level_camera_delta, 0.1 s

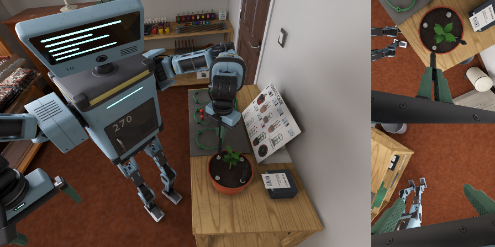R -342 430 146, 0 100 0, -70 0 -72, 110. L 85 549 467, 0 100 1, 72 0 -70, 7. Base. Camera 973, -6 72 69, 100 9 0

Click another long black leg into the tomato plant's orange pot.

R500501500500500500500 L495548484499500500494 B500500500
